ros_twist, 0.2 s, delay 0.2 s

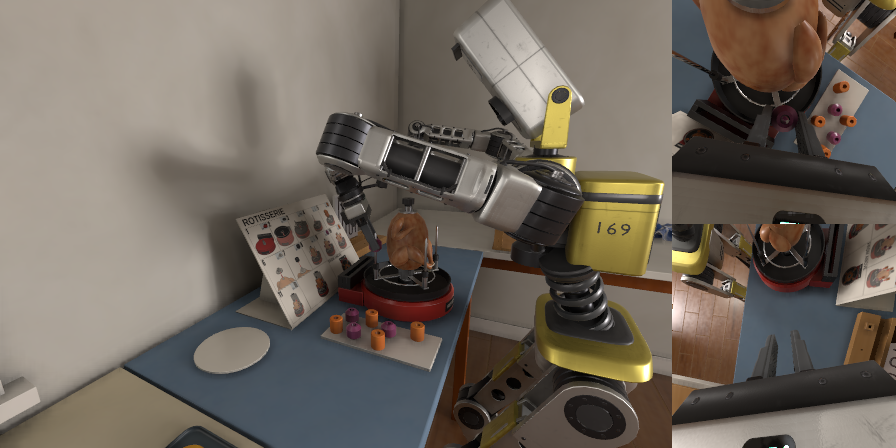R 396 -331 290, -18 46 -87, 93 37 0, 20. L 392 36 181, -39 -16 -91, -37 93 -1, 33. Base. Camera 63 768 435, 51 -83 -24, -86 -51 -3

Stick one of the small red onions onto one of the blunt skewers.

right_twist: {linear: {x: 0.000, y: 0.000, z: 0.000}, angular: {x: 0.00, y: 0.00, z: 0.00}}
right_gripper: {position: 0.020}
left_twist: {linear: {x: 0.005, y: -0.002, z: -0.048}, angular: {x: 0.00, y: 0.00, z: 0.00}}
left_gripper: {position: 0.023}
cmd_vel: {linear: {x: 0.000, y: 0.000}, angular: {z: 0.00}}
